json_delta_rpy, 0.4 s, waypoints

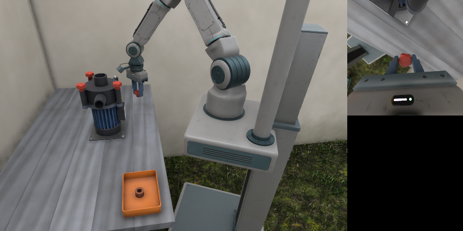R 498 -132 894, 0 0 -100, 90 -44 0, 36. Base. Camera 33 814 1401, 24 -82 -52, -96 -29 2

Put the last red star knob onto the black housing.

{"arm": {"position": {"x": 10.4, "y": 12.1, "z": 87.5}, "rotation": {"roll": 0.3, "pitch": -0.3, "yaw": 55.6}, "grip": 0.24}, "base": {"forward": 0.1, "left": 0.0, "turn_left": 0.0}}
